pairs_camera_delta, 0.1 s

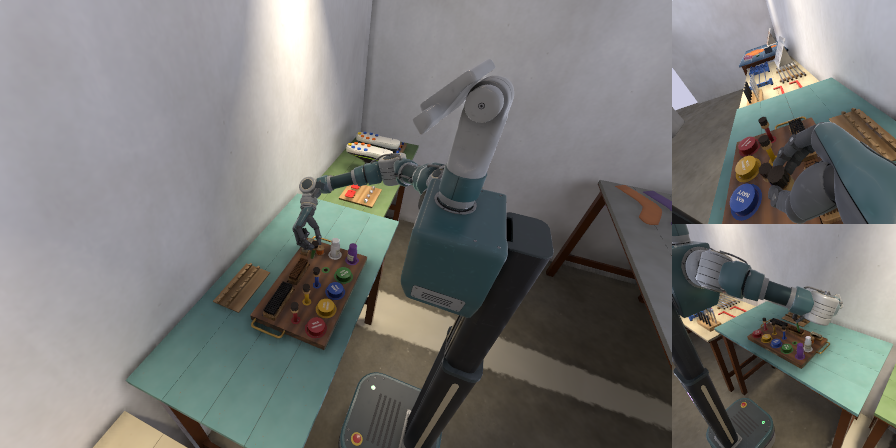R -77 71 1135, 48 87 -7, -77 39 -51, 19, tips 15 30 124, 24 63 125, 6 64 125, -10 43 56, -22 42 51. Base. Camera 1754, 3 -76 -64

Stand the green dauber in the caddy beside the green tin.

position x=+28 y=+1 z=+10 rotation rx=-5.5 ry=+6.4 rz=-4.1 grip=-15 thumb thumb_x=+1 thumb_y=+12 thumb_z=-3 index index_x=-1 index_y=-5 index_z=-1 middle middle_x=+0 middle_y=-6 middle_z=-2 ring ring_x=+0 ring_y=+0 ring_z=+0 little little_x=+0 little_y=+0 little_z=+0 | base forward=+0 left=+0 turn_left=+0.0
